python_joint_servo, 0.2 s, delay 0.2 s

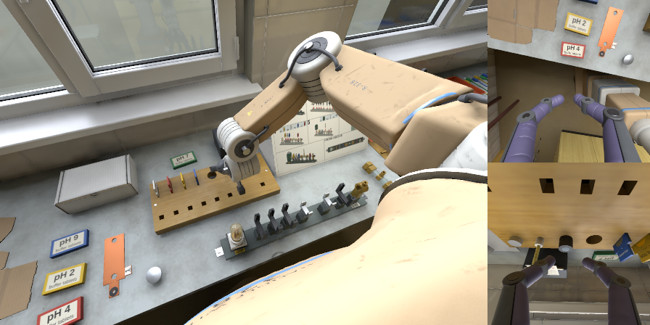R joints 85 22 -124 103 -58 -52 95, 468 -250 91, 62 -16 -77, 27 96 1, 43, tips 0 -30 146, 0 29 147. L joints 115 58 -106 137 -84 13 -102, 274 329 248, -2 0 -100, 0 -100 0, 14, tips 0 16 146, 0 -15 147. Torso joints 586. Base. Head -35 51. Camera 79 -43 650, 51 -36 -78, -58 -82 0
right.servo_j([1.487, 0.391, -2.172, 1.794, -1.014, -0.912, 1.663])
right.gripper.move(0.043)
right.move_thumb(0.000, -0.030, 0.146)
right.move_index(0.000, 0.029, 0.147)
left.servo_j([2.008, 1.007, -1.848, 2.394, -1.468, 0.232, -1.777])
left.gripper.move(0.014)
left.move_thumb(0.000, 0.016, 0.146)
left.move_index(0.000, -0.015, 0.147)
torso.move(0.586)
base.move(0.000, 0.000, 0.000)
head.move(-0.615, 0.894)

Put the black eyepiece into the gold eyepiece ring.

right.servo_j([1.368, 0.410, -2.222, 1.659, -0.716, -1.028, 1.391])
left.servo_j([2.007, 1.006, -1.849, 2.393, -1.467, 0.231, -1.776])
left.gripper.move(0.015)
